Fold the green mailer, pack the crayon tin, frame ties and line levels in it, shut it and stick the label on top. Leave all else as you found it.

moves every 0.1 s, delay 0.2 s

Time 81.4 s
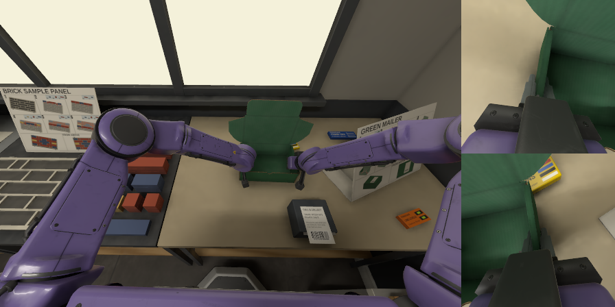C551 R570653359503584554600500494014e594540287 L512653362503584554600500495014e450557306 E502550

hold
hold
hold
R501510502501499499490 L500509502502500501490
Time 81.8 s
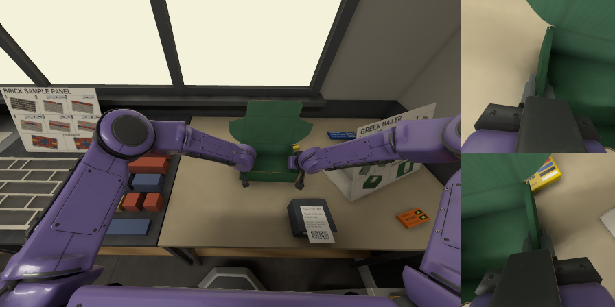C551 R570654360503584554600501494014e594541288 L513654363503584554600499495014e450557307 E502550

R500503502500499499500 L500502502500500501500
R500496503 L501496502
R500489503500499500500 L501488502
R500478503 L501477502e494487497
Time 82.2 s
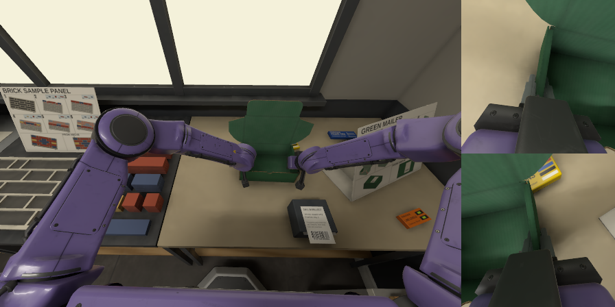C551 R570653359503585553600500494013e593539287 L512653362503585553600500495013e450556306 E502550

R500470500500500500500 L500469500e491485497
R499473499 L499474499e491487497
L499485499
hold
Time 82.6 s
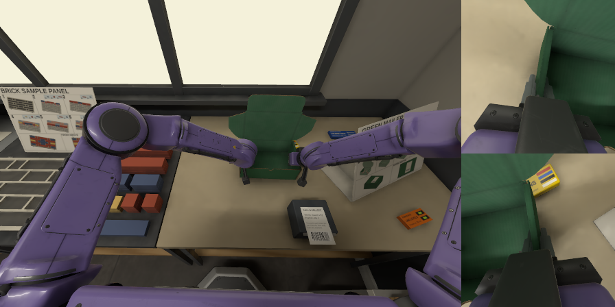C551 R570647359502584554600500495013e590535284 L512647361502584554600500495013e448553304 E502550

hold
hold
hold
hold
